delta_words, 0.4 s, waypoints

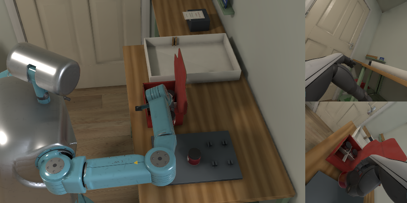R 78 1110 963, 26 96 -11, 14 7 99, 45, tips 16 15 124, 21 76 125, 4 75 126. L -407 1301 1301, 97 21 11, 1 42 -91, 96, tips 15 12 123, 21 -106 124, 4 -106 125. Base. Camera 2049, 1 73 68, 100 -1 0

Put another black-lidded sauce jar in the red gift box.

R right 21 down 9 away 126 ccw 4 close 15t501517497i499490499m500493498 L right 0 B500500500
